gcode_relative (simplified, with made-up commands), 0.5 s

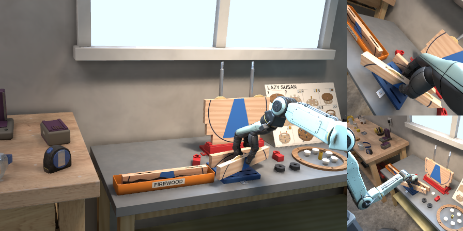R 512 -56 74, 0 0 -100, 100 5 0, 13, tips 19 39 148, 30 71 150, 7 71 149, -13 49 72. Base. Camera -282 992 638, 72 -62 -31, -64 -77 6

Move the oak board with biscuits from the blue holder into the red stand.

G91 G1 X45.0 Y-41.8 Z78.6 A0.3 B1.8 C-6.0 S0.0
M100 (ring) 0.0 0.3 -1.7
